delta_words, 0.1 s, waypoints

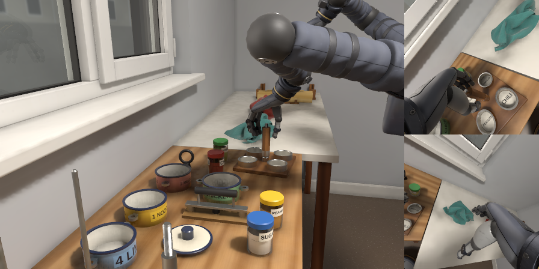R 358 81 1211, 0 100 0, -78 0 62, 96, tips 15 -12 123, 21 106 124, 4 106 125, -13 107 122, -28 104 102. L 196 301 1018, 0 100 -1, 75 -1 -66, 43, tips 15 -18 125, 21 -75 126, 4 -75 125, -13 -76 122, -28 -76 109. Camera 413, -1 28 96, 100 3 0

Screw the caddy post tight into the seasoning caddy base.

R right 0 L down 8 tipaway 0 close 7t500496500i500505500m500505500r500505500l500506500
